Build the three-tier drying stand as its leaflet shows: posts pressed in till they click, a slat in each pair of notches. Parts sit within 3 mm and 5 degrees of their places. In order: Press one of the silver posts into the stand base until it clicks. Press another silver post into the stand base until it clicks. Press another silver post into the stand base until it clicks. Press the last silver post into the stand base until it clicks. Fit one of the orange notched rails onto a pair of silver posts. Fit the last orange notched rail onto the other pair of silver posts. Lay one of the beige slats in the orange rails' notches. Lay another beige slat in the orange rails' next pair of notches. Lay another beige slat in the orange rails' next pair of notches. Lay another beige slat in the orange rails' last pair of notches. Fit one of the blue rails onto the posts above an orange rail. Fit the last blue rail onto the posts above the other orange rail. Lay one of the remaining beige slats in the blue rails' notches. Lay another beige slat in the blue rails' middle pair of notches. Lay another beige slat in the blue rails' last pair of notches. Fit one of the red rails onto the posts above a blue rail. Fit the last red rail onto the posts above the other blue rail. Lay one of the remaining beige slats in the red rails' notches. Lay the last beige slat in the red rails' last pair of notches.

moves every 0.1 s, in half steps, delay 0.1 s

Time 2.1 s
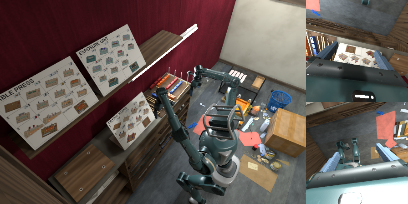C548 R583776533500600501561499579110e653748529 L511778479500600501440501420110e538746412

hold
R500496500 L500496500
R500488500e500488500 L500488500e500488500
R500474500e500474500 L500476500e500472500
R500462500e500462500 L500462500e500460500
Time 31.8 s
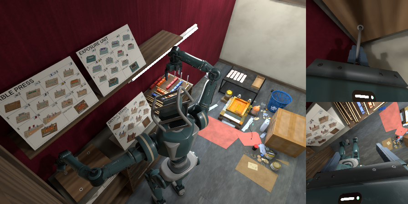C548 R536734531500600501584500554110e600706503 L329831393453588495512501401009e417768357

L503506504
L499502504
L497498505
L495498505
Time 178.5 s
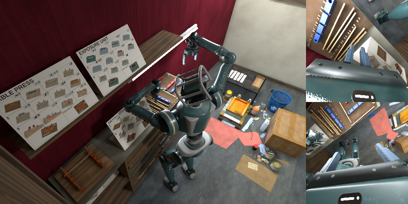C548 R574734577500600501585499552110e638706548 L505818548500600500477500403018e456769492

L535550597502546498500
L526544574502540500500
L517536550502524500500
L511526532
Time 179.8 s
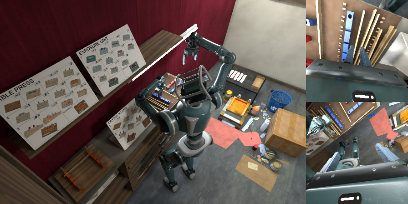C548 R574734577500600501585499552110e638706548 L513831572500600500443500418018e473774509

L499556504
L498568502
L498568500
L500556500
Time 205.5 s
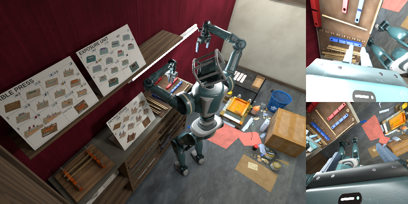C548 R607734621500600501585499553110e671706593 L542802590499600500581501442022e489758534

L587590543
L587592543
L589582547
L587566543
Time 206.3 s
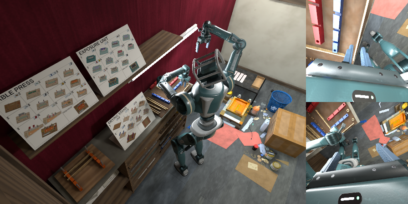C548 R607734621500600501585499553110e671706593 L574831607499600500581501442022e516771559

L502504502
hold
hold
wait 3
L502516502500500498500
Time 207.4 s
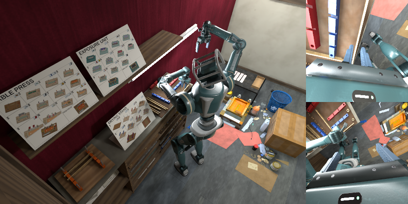C548 R607734621500600501585499553110e671706593 L575838608500600500581500442022e519776559

L500556500
L502538500
L500524500
hold
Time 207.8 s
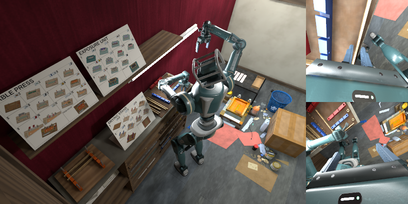C548 R607734621500600501585499553110e671706593 L576850607500600500581500442022e520782559

hold
L500500500
L500500500500500500477
hold
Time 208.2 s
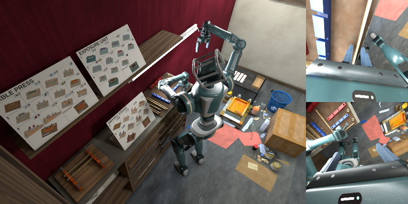C548 R607734621500600501585499553110e671706593 L576851607501600500582500442022e520783559

hold
hold
hold
hold
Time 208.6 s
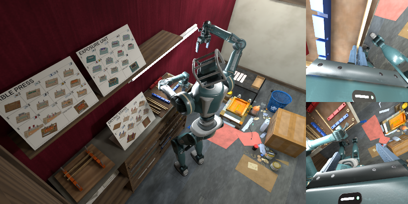C548 R607734621500600501585499553110e671706593 L576851607501600500582500442004e520783559

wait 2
L500482500
L498464498
L486448491
L472440481
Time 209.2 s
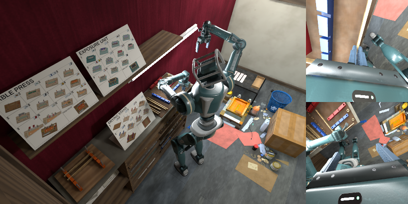C548 R607734621500600501585500553110e671706593 L575846607501600500582500442004e519781559

L448440464
L428442447
L409444435
L399446427
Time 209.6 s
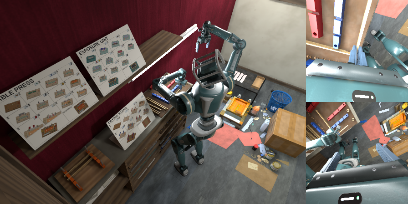C548 R607734621500600501585500553110e671706593 L563834598501600501582500442004e507774553

L392448422
L394448424
L404452430
L418460441
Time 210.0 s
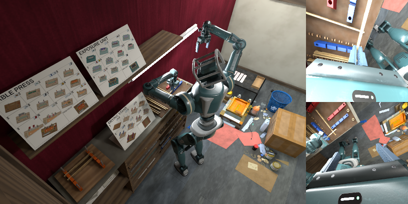C548 R607734621500600501585500553110e671706593 L542822583501600501582500442004e488768534

L442472457
L462480473e481482457
L481490488e492486479
Le499496496
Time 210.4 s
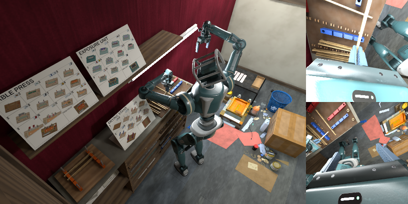C548 R607734621500600501585500553110e671706593 L531817575501600501582500442004e480764519

hold
L500502500
hold
B499502500
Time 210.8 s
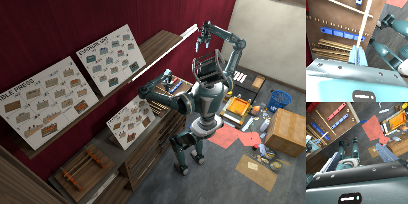C548 R607734621500600501585499553110e671706593 L530817574501600500582499442004e480764519

B498506500
B496511500
B494516500
B492520500
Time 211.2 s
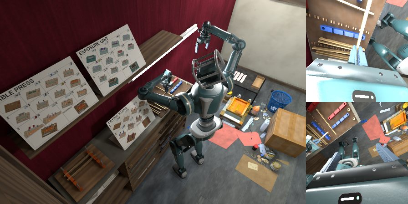C548 R605734619500600500585500553110e670706591 L528817572501600500582499442004e478764517

B491524500
B490527500
B489530499
B487533499
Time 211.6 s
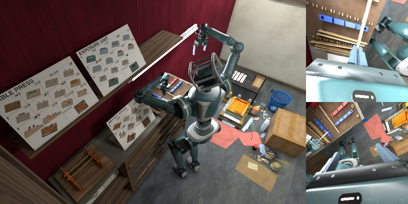C548 R599734609500600501585500553110e664706582 L522817563501600500582499442004e472764508

B486535500
B486537500
B486538500
B486538500
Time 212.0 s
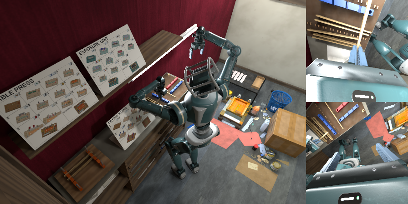C548 R589734596500600501585500553110e655706570 L512817550501600500581499442004e463764496

B485539500
B485538499
B486538499
B486536500
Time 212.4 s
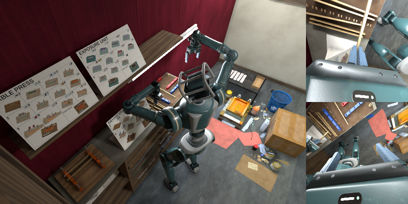C548 R579734582500600501585499553110e644706556 L502817536501600500581499442004e453764482

B487534500
B488531500
B489529500
B490526500
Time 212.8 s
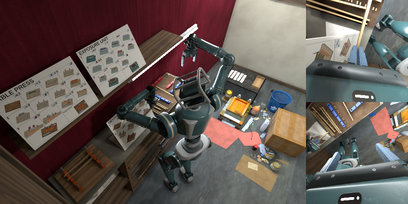C548 R570734570500600501585499553110e635706543 L493817524501600500581499442004e443764470

B492522500
B494517500
B495513500
B496509499
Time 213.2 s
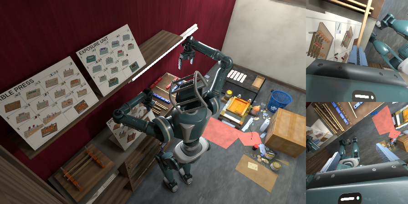C548 R564734563500600501585499553110e629706535 L487817516501600500581499442004e437764461

hold
hold
hold
hold
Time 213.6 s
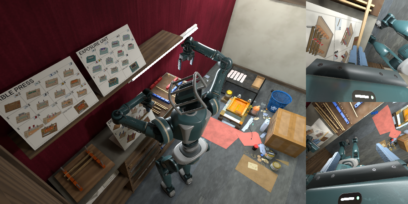C548 R564734561500600501585499553110e627706533 L486817515501600500581499442004e436764460

hold
hold
hold
L489500488
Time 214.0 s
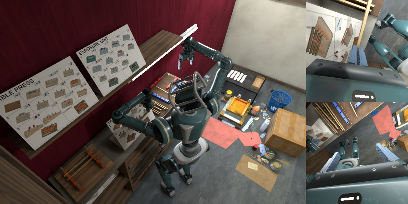C548 R564734561500600501585499553110e628706533 L486817515501600500581499442004e436764460

L477500470
L461500449
L444500430
L430500410500502500500
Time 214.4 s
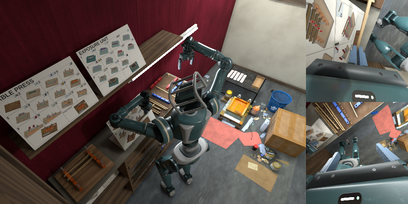C548 R564734561500600501585500553110e628706533 L480817507501600501581500442004e433764452

L421500398
L416500393498502500500
L416502393
L416502393
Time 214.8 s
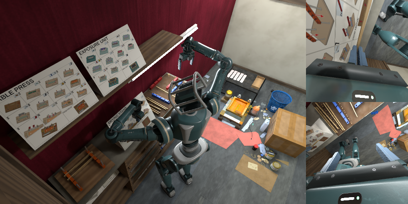C548 R563734561500600501585500553110e628706533 L464817486501600501581500441004e430766423

L416500393
L416500393498502500500
L416500393
Re500500500 L417500395e573508399
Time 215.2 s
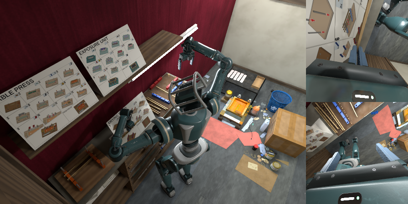C548 R564734561500600501585500553110e628706533 L446817463501600500580499440004e440767392

L414500393500502500500e572510413
L417500395e567510431
L417500395e558508447
L413500396
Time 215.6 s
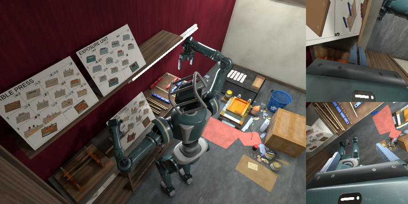C548 R564734561500600501585500553110e628706533 L429817440501600501579499439004e455769373

L409502399498502502500
L404502404
L398502411500502502500e496500503
L390510423500502500500e475506519
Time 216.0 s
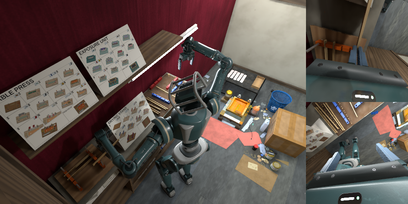C548 R564734561500600501585500553110e628706533 L409817419501600500579500439004e463769367

L384520436
L386538444498504502500
L393556449
L409560458
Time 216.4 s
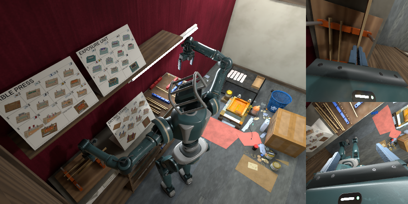C548 R563734561500600501585500553110e628706533 L386823404501600501578499437004e455768373

L426554469500502502500
L451540482
L469528490
L485516499
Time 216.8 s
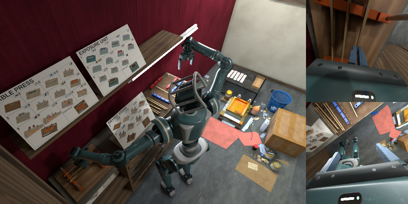C548 R563734561500600501585500553110e628706533 L373833397501600501577500436004e446768382

hold
hold
hold
hold
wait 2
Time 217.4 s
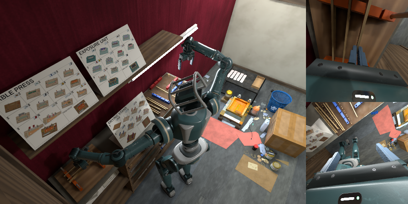C548 R564734561500600501585499553110e628706533 L372834397500600500577500436004e445768384

L500500500
L500502500
L500512500
L502522500498500502500
L504526499
L502524500
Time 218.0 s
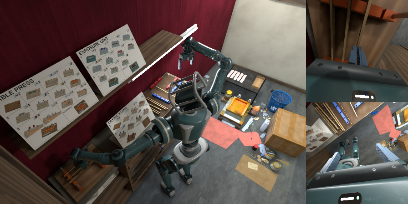C548 R564734561500600501585499553110e628706533 L372837397500600500577500436004e445768384

L500522500
L500522502
L500522500
L500520500
